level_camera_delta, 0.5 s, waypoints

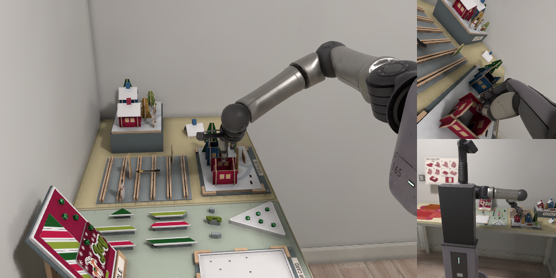R 50 545 1023, -2 100 7, -4 -7 100, 0, tips 13 33 104, 21 43 106, 6 44 105, -9 36 47. Base. Camera 614, 1 43 90, 100 -1 0

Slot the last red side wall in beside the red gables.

R501523500500500500501t502513495i498493497m499493496r500500500 B500500500
